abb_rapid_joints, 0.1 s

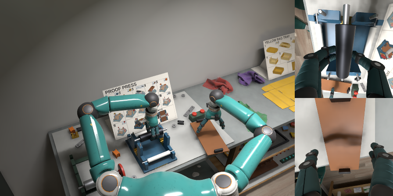R joints 117 74 -73 91 -79 97 -63, 557 -267 88, 1 -1 -100, 29 -96 2, 126, tips 0 -75 146, 12 74 147, -12 74 146. L joints 145 58 -91 105 -60 86 103, 447 70 144, 0 1 -100, 88 48 0, 33, tips 0 26 144, 12 -25 146, -12 -25 146. Torso joints 373. Base. Camera -531 54 1177, 78 3 -63, 3 -100 0
T_ROB_R: MoveAbsJ [116.7,74.0,-73.3,90.7,-79.1,96.6,-62.7], vmax, fine, tool0;
T_ROB_R: g_MoveTo 126.1;
T_ROB_R: Set_thumb [0.0,-75.4,145.7];
T_ROB_R: Set_index [11.5,74.3,146.6];
T_ROB_R: Set_middle [-11.5,73.7,146.5];
T_ROB_L: MoveAbsJ [144.8,58.1,-91.3,105.2,-60.4,86.4,103.3], vmax, fine, tool0;
T_ROB_L: g_MoveTo 33.3;
T_ROB_L: Set_thumb [0.0,25.6,144.4];
T_ROB_L: Set_index [11.5,-24.9,146.2];
T_ROB_L: Set_middle [-11.5,-24.8,146.4];
Set_torso [373.0];
Set_base [0.0,0.0,0.0];

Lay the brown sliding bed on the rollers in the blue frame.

T_ROB_R: MoveAbsJ [116.8,74.2,-73.2,91.0,-79.1,96.5,-62.6], vmax, fine, tool0;
T_ROB_R: Set_thumb [0.0,-74.7,145.6];
T_ROB_R: Set_index [11.5,73.7,146.8];
T_ROB_R: Set_middle [-11.5,74.0,146.8];
T_ROB_L: MoveAbsJ [141.7,58.2,-92.7,108.4,-63.7,82.3,104.8], vmax, fine, tool0;
T_ROB_L: g_MoveTo 18.7;
T_ROB_L: Set_thumb [0.0,-1.6,133.3];
T_ROB_L: Set_index [11.5,-2.2,138.3];
T_ROB_L: Set_middle [-11.5,-2.1,138.4];
Set_base [0.0,-0.2,0.0];
